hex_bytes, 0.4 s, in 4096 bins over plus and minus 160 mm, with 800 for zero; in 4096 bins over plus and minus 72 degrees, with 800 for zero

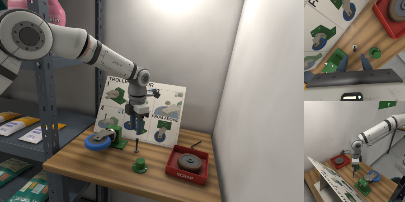R -32 358 670, 2 100 2, 57 0 -82, 40. Base. Camera 469, 3 32 95, 100 -10 0

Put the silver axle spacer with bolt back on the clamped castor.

82E8117FA8077E5807A31800800800
